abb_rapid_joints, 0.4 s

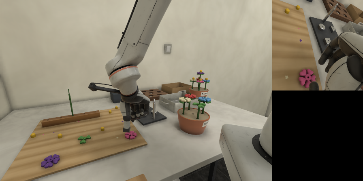R joints 3 22 129 -77 47 121, 506 -147 62, 0 0 -100, 16 -99 0, 31, tips 23 30 158, 23 103 159, 9 62 105, -14 57 94, -30 56 85. Torso joints 582. Base. Camera 290 298 365, 37 -89 -27, -92 -38 -1
MoveAbsJ [2.7,22.4,128.7,-77.0,47.2,121.3], vmax, fine, tool0;
g_MoveTo 31.0;
Set_thumb [22.9,30.1,158.0];
Set_index [22.8,102.8,159.0];
Set_middle [9.1,62.0,105.0];
Set_ring [-13.9,57.1,93.7];
Set_little [-30.0,55.9,84.6];
Set_torso [582.0];
Set_base [0.0,0.0,0.0];

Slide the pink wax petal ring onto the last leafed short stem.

MoveAbsJ [3.0,28.5,128.0,-82.7,44.5,129.6], vmax, fine, tool0;
Set_thumb [22.8,30.1,158.0];
Set_middle [9.1,62.0,105.1];
Set_ring [-14.0,57.1,93.7];
Set_little [-30.6,55.7,84.1];
Set_base [-0.2,0.1,0.0];
